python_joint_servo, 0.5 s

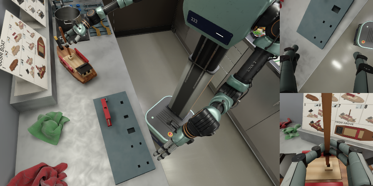R joints -11 58 65 154 -22 -7, 536 -648 196, 93 0 -38, 0 -100 -1, 5, tips 0 -10 145, 12 13 146, -12 13 146. L joints 20 3 99 16 -104 10, 558 201 211, 25 -21 -94, -97 -11 -23, 126, tips 0 75 145, 12 -74 147, -12 -74 147. Torso joints 906. Base. Camera 838 241 926, -43 -36 -83, -72 69 8
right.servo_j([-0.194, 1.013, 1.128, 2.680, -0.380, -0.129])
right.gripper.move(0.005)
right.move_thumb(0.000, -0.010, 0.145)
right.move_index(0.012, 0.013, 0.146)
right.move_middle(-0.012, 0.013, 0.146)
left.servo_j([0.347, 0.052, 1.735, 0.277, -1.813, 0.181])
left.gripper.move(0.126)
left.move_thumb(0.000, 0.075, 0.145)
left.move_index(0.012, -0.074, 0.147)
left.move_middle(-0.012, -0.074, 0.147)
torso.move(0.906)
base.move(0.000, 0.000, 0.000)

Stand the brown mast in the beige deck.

right.servo_j([-0.194, 1.007, 1.124, 2.689, -0.366, -0.147])
right.gripper.move(0.000)
right.move_thumb(0.000, 0.012, 0.133)
right.move_index(0.012, -0.004, 0.139)
right.move_middle(-0.012, -0.005, 0.138)
